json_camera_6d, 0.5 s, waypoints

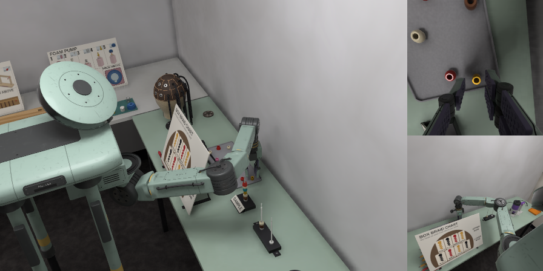R 210 160 1965, 8 82 57, 99 -13 5, 29. Base. Camera 2096, -9 -82 -57
{"arm": {"position": [0.210, 0.160, 1.965], "rotation": [-0.117, -0.561, 0.819, 0.990, -0.135, 0.049], "gripper": 0.029}, "base": [0.000, 0.000, 0.000]}

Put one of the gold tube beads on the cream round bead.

{"arm": {"position": [0.213, 0.176, 1.976], "rotation": [-0.118, -0.561, 0.819, 0.990, -0.135, 0.050], "gripper": 0.029}, "base": [0.000, 0.000, 0.000]}
